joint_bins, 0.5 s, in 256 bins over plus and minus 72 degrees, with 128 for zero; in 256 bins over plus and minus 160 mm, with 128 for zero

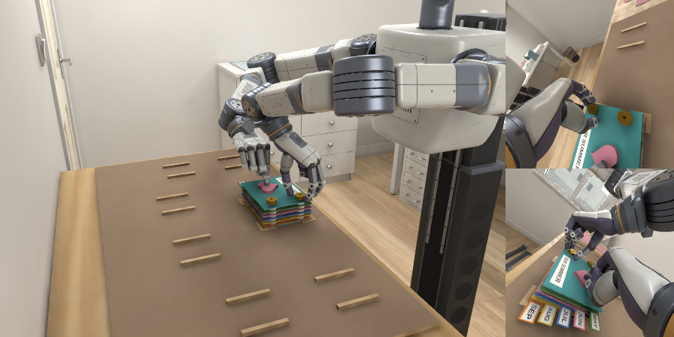R joints 73 51 -91 107 141 -33 -75, 461 -35 77, 0 51 -86, 0 86 51, 0, tips 21 44 81, 17 50 125, 6 43 75, -10 40 66, -22 39 60. L joints 97 10 -107 94 116 -104 -147, 409 49 74, 0 0 -100, 66 -75 0, 29, tips 15 -25 124, 24 -68 125, 7 -69 125, -10 -39 64, -22 -40 58. Torso joints 671. Base. Camera 815 876 518, -31 -87 -39, -94 34 -2

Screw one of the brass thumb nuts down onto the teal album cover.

128 128 128 128 128 128 128 0 128 128 128 128 128 128 128 128 128 128 128 128 128 128 128 127 152 128 131 153 168 199 76 128 128 128 128 128 128 128 128 128 128 127 129 128 128 128 127 128 128 128
